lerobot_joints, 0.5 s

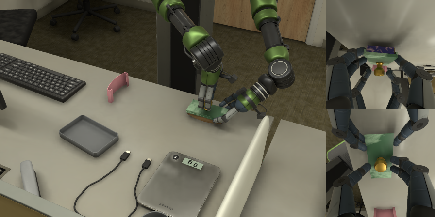R joints -29 29 48 30 -103 51, 490 62 69, 0 -1 -100, 93 -37 1, 41, tips 0 -30 145, 12 29 147, -12 29 147. L joints 7 15 51 63 -63 135, 510 105 34, -31 -63 -72, 90 -44 -1, 60, tips 0 39 145, 12 -40 147, -12 -38 147. Torso joints 725. Base. Camera 1580 -72 907, -78 -1 -62, -1 100 0
{"right_j1.pos": -28.7, "right_j2.pos": 28.8, "right_j3.pos": 48.3, "right_j4.pos": 29.9, "right_j5.pos": -103.2, "right_j6.pos": 50.8, "right_grip.pos": 33, "right_thumb_x.pos": 0.0, "right_thumb_y.pos": -29.8, "right_thumb_z.pos": 145.1, "right_index_x.pos": 11.5, "right_index_y.pos": 28.8, "right_index_z.pos": 146.8, "right_middle_x.pos": -11.5, "right_middle_y.pos": 28.7, "right_middle_z.pos": 146.5, "left_j1.pos": 7.2, "left_j2.pos": 15.5, "left_j3.pos": 51.3, "left_j4.pos": 62.8, "left_j5.pos": -63.5, "left_j6.pos": 135.0, "left_grip.pos": 48, "left_thumb_x.pos": 0.0, "left_thumb_y.pos": 38.6, "left_thumb_z.pos": 145.1, "left_index_x.pos": 11.5, "left_index_y.pos": -39.6, "left_index_z.pos": 146.8, "left_middle_x.pos": -11.5, "left_middle_y.pos": -38.1, "left_middle_z.pos": 146.5, "t1.pos": 725.3, "forward.pos": 0.0, "left.pos": 0.0, "turn_left.pos": 0.0}

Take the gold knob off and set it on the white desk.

{"right_j1.pos": -27.7, "right_j2.pos": 13.0, "right_j3.pos": 72.1, "right_j4.pos": 36.9, "right_j5.pos": -67.4, "right_j6.pos": 111.1, "right_grip.pos": 25, "right_thumb_x.pos": 0.0, "right_thumb_y.pos": -25.9, "right_thumb_z.pos": 145.7, "right_index_x.pos": 11.5, "right_index_y.pos": 25.2, "right_index_z.pos": 146.9, "right_middle_x.pos": -11.5, "right_middle_y.pos": 25.1, "right_middle_z.pos": 146.6, "left_j1.pos": 7.2, "left_j2.pos": 15.5, "left_j3.pos": 51.2, "left_j4.pos": 62.8, "left_j5.pos": -63.5, "left_j6.pos": 134.9, "left_grip.pos": 36, "left_thumb_x.pos": 0.0, "left_thumb_y.pos": 33.6, "left_thumb_z.pos": 144.6, "left_index_x.pos": 11.5, "left_index_y.pos": -33.6, "left_index_z.pos": 145.8, "left_middle_x.pos": -11.5, "left_middle_y.pos": -35.6, "left_middle_z.pos": 146.3, "t1.pos": 725.3, "forward.pos": 0.0, "left.pos": 0.1, "turn_left.pos": 0.0}
